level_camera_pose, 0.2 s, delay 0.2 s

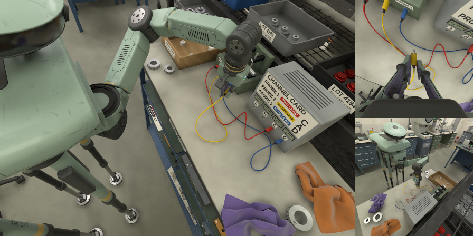R 215 524 467, 11 98 14, 75 1 -66, 13. Base. Camera 651, 5 84 55, 100 -6 0
R554631367511598514575501434013 B500500500

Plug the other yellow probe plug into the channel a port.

R574641359519598509543500410000
